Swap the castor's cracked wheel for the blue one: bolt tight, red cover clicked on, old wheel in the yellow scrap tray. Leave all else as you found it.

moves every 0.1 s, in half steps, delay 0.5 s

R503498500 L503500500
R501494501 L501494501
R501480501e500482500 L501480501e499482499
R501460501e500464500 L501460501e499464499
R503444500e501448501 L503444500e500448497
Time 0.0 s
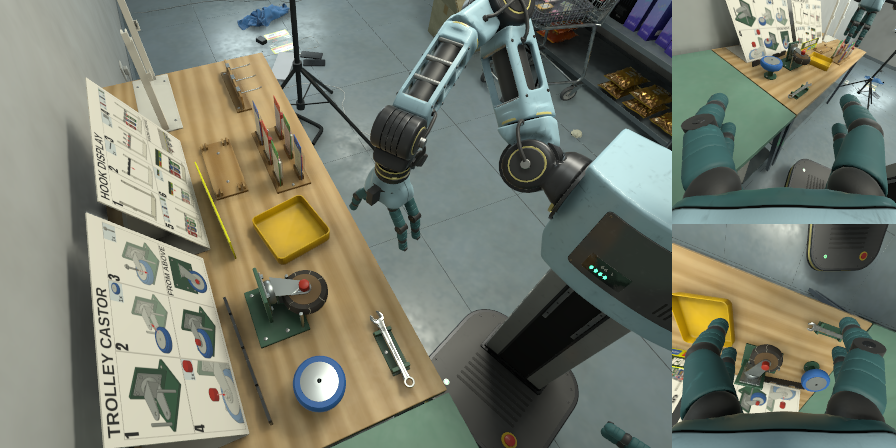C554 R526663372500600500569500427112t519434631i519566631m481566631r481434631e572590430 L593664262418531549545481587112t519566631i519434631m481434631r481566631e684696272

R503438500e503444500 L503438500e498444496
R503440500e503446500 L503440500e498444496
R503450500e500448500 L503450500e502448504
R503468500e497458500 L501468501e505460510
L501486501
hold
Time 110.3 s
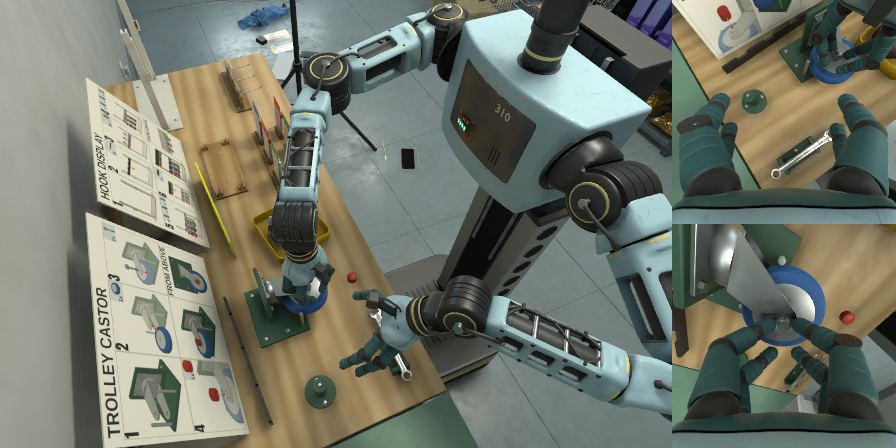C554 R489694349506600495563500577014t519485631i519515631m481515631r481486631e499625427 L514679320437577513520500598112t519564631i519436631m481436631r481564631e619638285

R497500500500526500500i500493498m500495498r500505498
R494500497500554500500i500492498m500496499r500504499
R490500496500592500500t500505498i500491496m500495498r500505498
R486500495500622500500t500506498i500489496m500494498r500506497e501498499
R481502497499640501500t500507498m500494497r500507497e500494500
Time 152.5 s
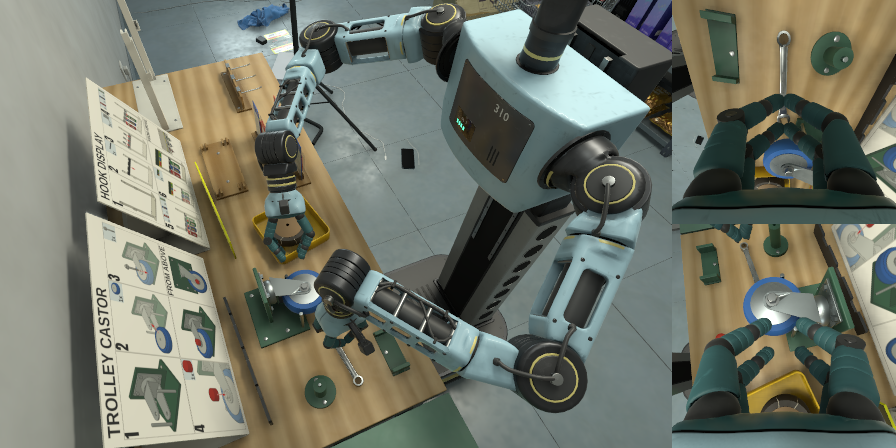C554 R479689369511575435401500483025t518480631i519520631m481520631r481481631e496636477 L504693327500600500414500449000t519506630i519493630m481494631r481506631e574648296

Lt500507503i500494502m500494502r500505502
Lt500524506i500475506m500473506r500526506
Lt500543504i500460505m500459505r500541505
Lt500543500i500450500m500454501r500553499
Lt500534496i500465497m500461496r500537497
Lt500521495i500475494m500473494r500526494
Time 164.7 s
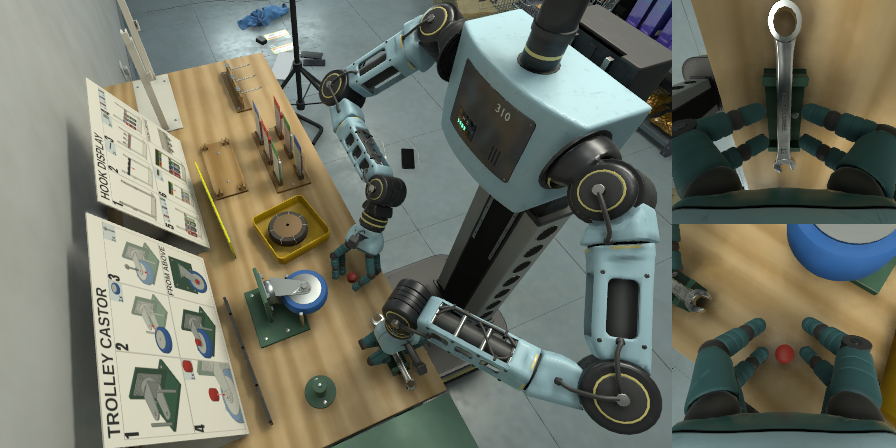C554 R511713366466578447416500554036t518474631i519526632m481526631r481474631e507661468 L533717326500600500408500461030t519523609i519477609m481477609r481523609e599650289

Rt500504500i500497500m500496500r500504500
Rr500504500
Rt500503499i500496499m500496499r500503499
Rt500505498i500492497m500492497r500508497
Rt500507497i500488495m500487495r500513495
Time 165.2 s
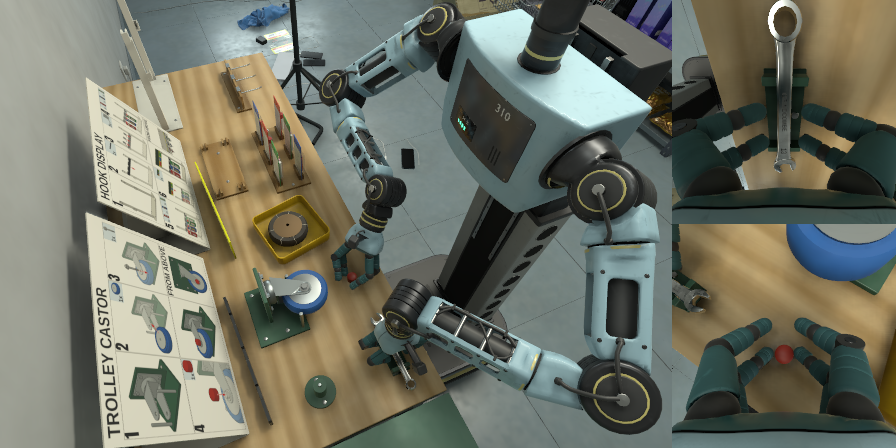C554 R511713366466578447416500555020t518481631i519517631m481518631r481480631e507661468 L533717326500600500408500461030t519523609i519477609m481477609r481523609e599650289

hold
hold
R500484503t500494503i500509504m500499501r500503501 L500482503
R499468501m500498501 L500462503t500504502i500496502m500496502r500504502
R494444497t500495502 L501438501t500516513i500483515m500483515r500517515
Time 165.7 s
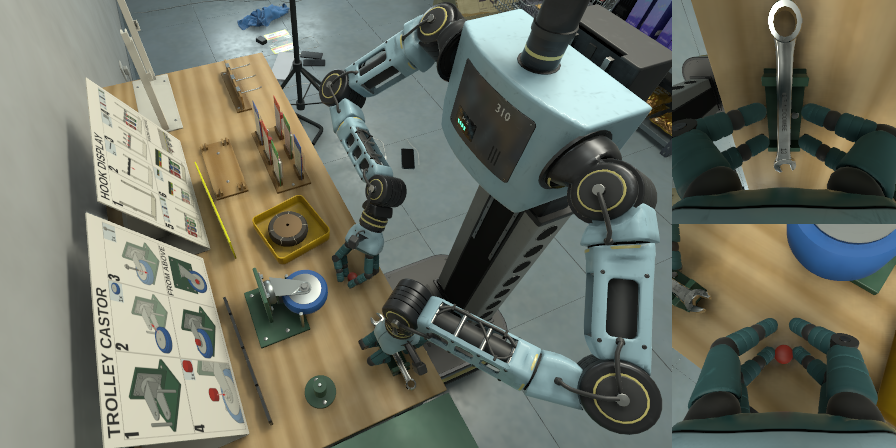C554 R511713366466578447416500555005t518488629i519509629m481517631r481483631e507661468 L533717326500600500408500461030t519523609i519477609m481477609r481523609e599650289

R488424492r500504499e477472490 L501422501t500519520i500481520m500480520r500519520
R481402488m500495499r500505499e470462483 L501406501t500515516
R474388484e465456479 L501398501
R458390475m500495498r500506499e466454472 L500404503m500498503
R439406463m500494498e470456467 L500418503
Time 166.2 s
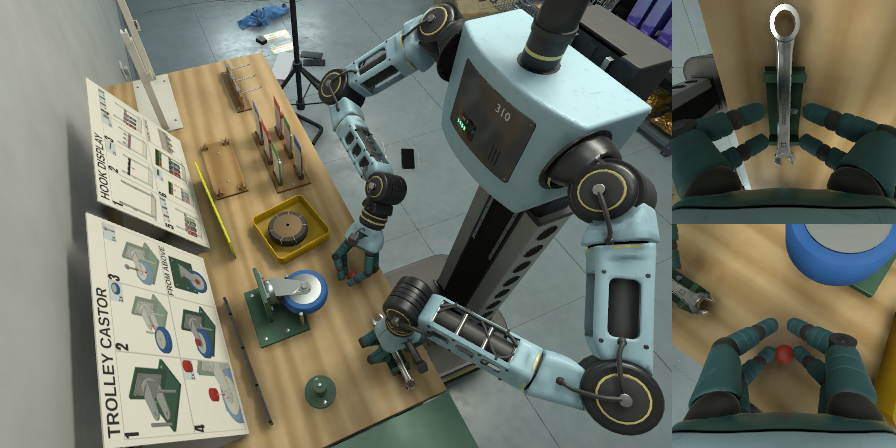C554 R510707366466578447416500555013t518485631i519514631m481518632r481482632e507660468 L532710326499600500408499461048t519533617i519468617m481469617r481532618e599648288

R419434450r500506498e477462460 L500448503
R407462442m500493498r500507498e483470457 L501474501
R408484443m500493497r500507497e490480458
R420500451499500501500r500507497e494488465
R446514470m500492497
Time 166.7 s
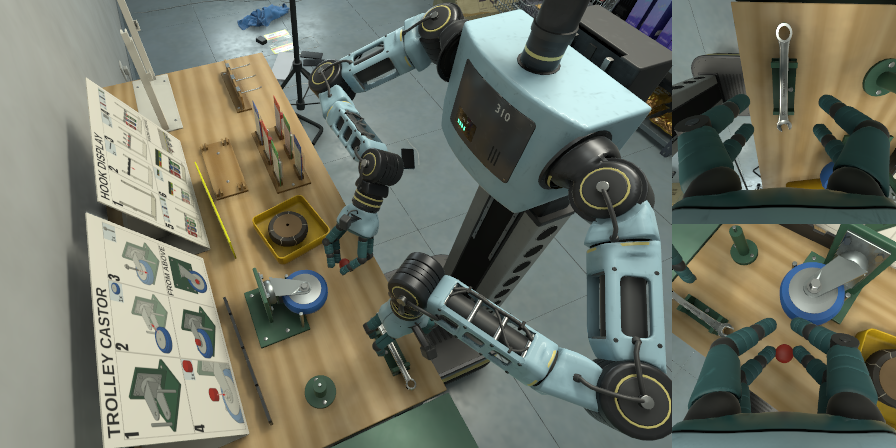C554 R503688361466578447416500554014t518485631i519515631m481517632r481483632e500652463 L532692326499600500408499461070t519543629i519457629m481457629r481543630e598643285

R472526486m500492497r500508497
R491522498
Rm500491497
Rr500509497
hold
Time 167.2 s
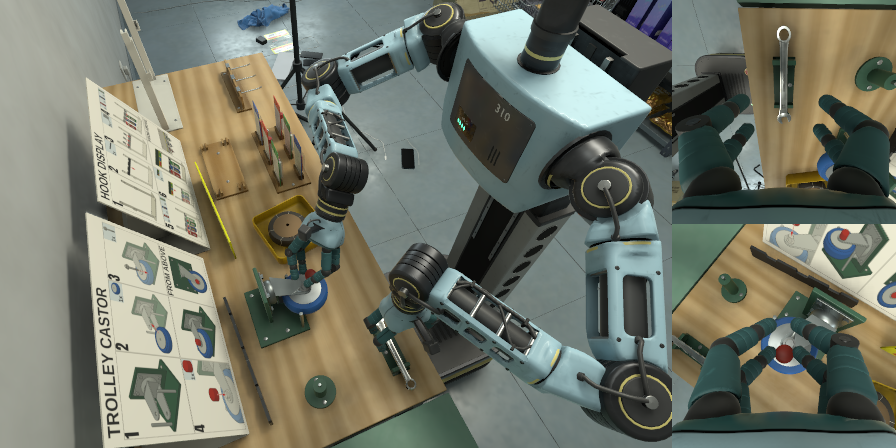C554 R486684350466578448416500555014t518485631i519515631m481517632r481483632e498647455 L532689326500600500408500461070t519543629i519457629m481457629r481543630e597642285

Rm500490497
Rm500490496r500510496
R503502503m500489496
R502504504
R502508504
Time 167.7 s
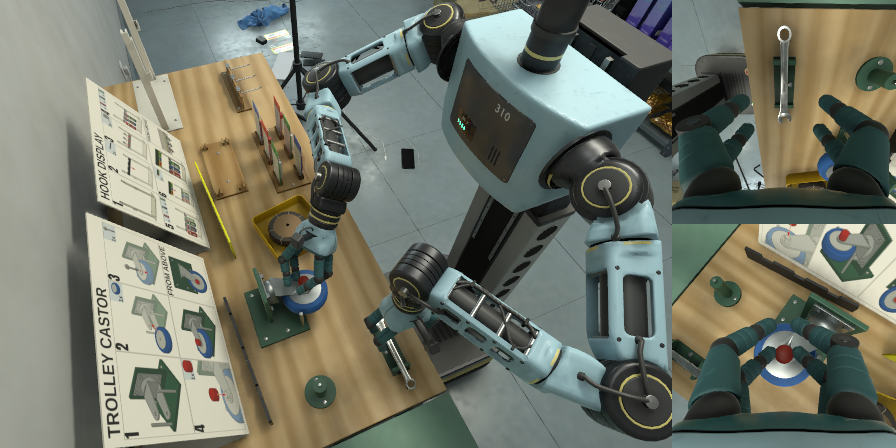C554 R484687350466578447416500555014t518485631i519515631m481517631r481483632e498648455 L533689326500600500408500461070t519543629i519457629m481457629r481543630e597642285

R500510503m500489496r500511496
R501512501m500488496
R501514501
R501512501r500512496
hold
Rm500487496
hold
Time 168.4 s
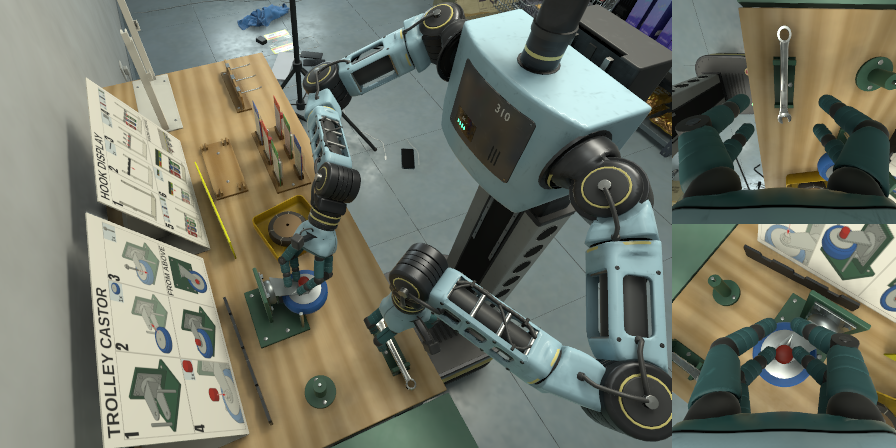C554 R484688350466578447416500555014t518485631i519515631m481517631r481483631e499649455 L533689326500600500408500461070t519543629i519457629m481457629r481543630e597642285

Rr500513495
Rm500487495
Rt500494500i500507500m500493496r500507496
Rt500492500i500508500m500496496r500504496
Ri500507500m500497496r500503497
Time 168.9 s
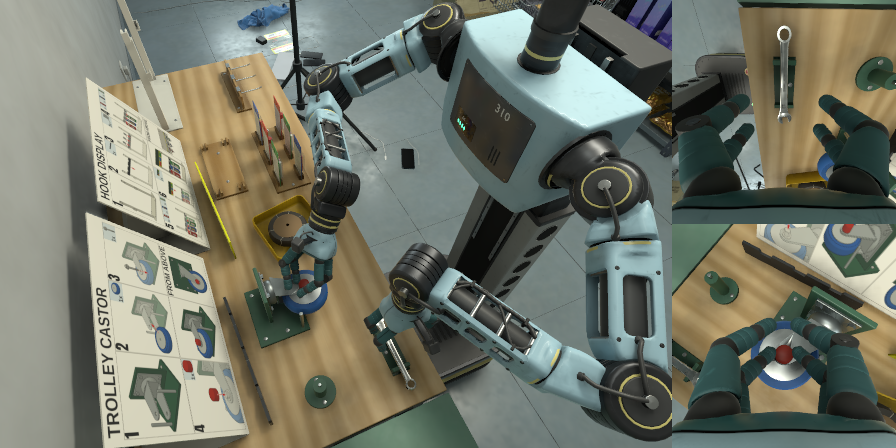C554 R484690350466578447416500555014t518485631i519515631m481517631r481483631e499650455 L533689326500600500408500461070t519543629i519457629m481457629r481543630e597642285

Rm500498497r500502498
Rm500499498r500501499
Rm500499499r500500499
Rm500501500
Rm500501501r500499500
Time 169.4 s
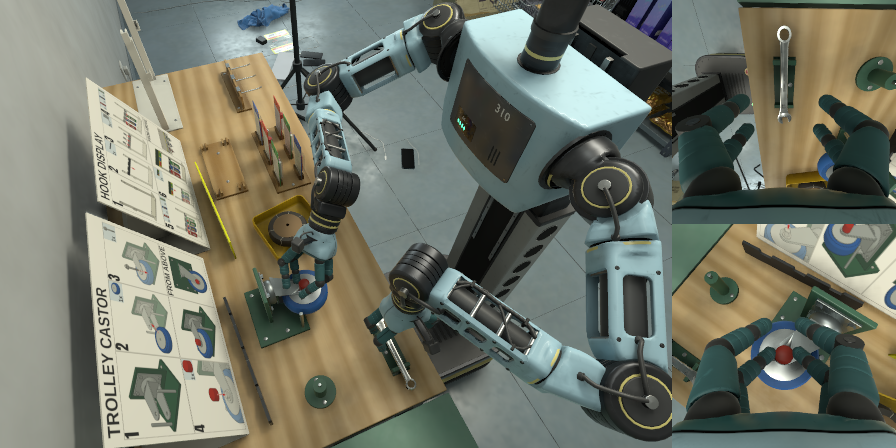C554 R484690350466578447416500555028t518477631i519522631m481517629r481482630e499650455 L532689326500600500408500461070t519543629i519457629m481457629r481543630e597642285

R502496504500498500500m500502501r500498501
R503482503m500503502r500497502
R506468500m500503502r500496502
R518468492m500503501
R530478485
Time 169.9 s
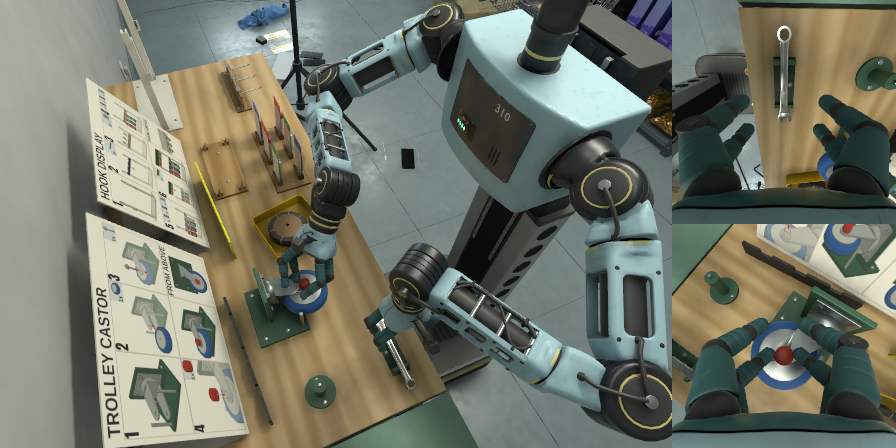C554 R484690350466578447416500555030t518477631i519523631m481519629r481481629e499650455 L533689326500600500408500461070t519543629i519457629m481457629r481543630e597642285

R529492483
R521500489
R511508497e500498492
R504514501
R501516501
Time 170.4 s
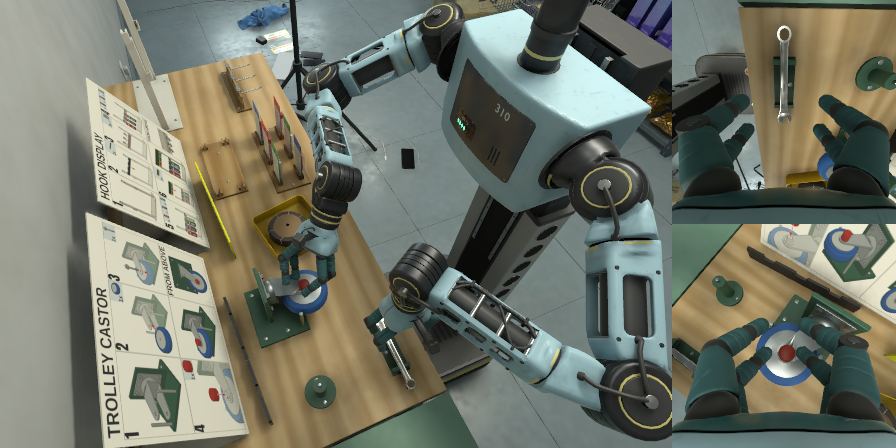C554 R487686348466578447416500554030t518477631i519523631m481522631r481478631e499649454 L533689326500600500408500461070t519543629i519457629m481457629r481543630e597642285

R501516501
R501516501m500501501
hold
R500504503
R499492504
